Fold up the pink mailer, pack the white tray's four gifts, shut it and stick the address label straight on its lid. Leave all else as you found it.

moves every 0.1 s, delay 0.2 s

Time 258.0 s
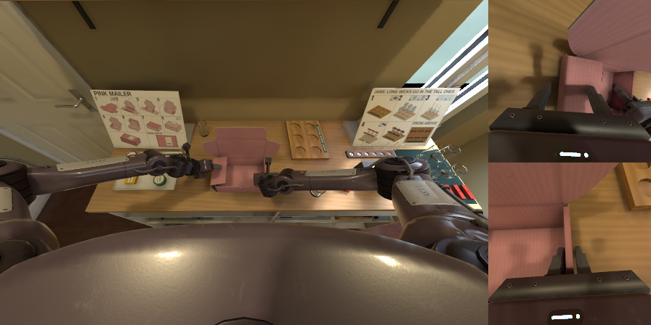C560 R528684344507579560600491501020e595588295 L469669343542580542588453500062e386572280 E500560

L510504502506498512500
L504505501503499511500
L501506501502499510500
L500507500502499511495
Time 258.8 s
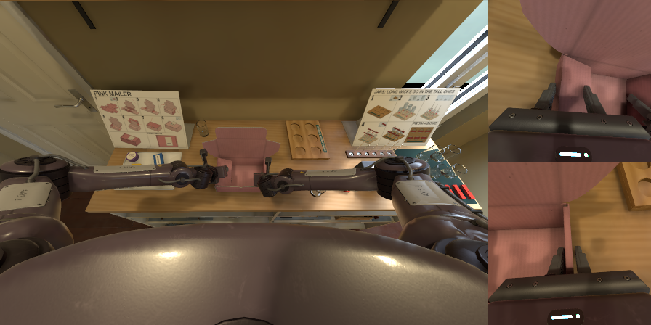C560 R528684344507579560600491500020e595588295 L474674344513581557599483501046e397580289 E500560

L494514502504500510500
L495512501504500507490
L495511501502500504487
L494512500500500501490
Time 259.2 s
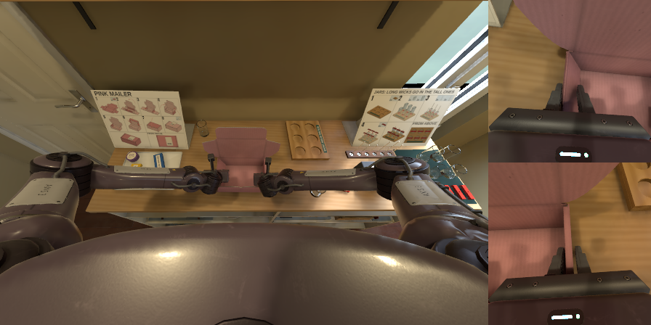C560 R528684344507579561600491500020e595588295 L472679345499578562600501500025e403582293 E500560

L496512500500500500490
L496513500500500501492
L497510500500499501484
L497508500
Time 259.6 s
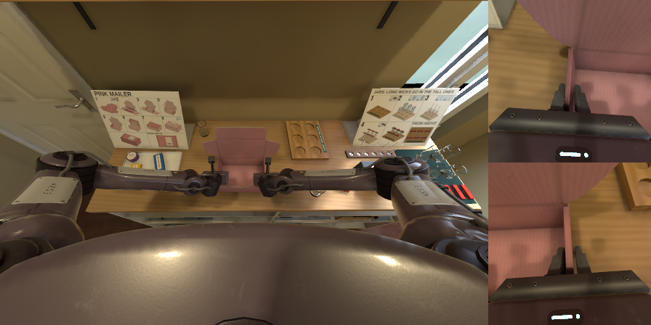C560 R528684344506579560600492500020e595588295 L470682345499577563600502499015e403582294 E500560

hold
hold
L499508500500500502500
hold
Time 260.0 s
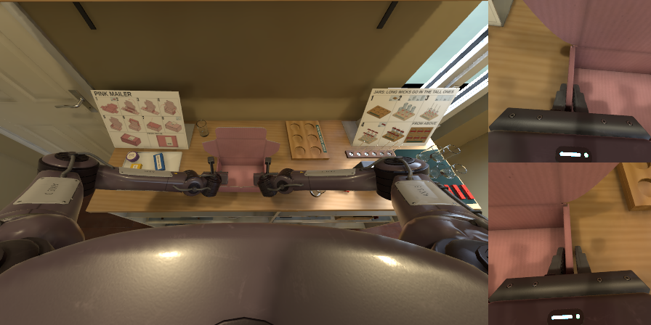C560 R528684344507579560600491500020e595588295 L470683345499578563600501500011e403583294 E500560

hold
hold
L499508499500500502505
L500511499
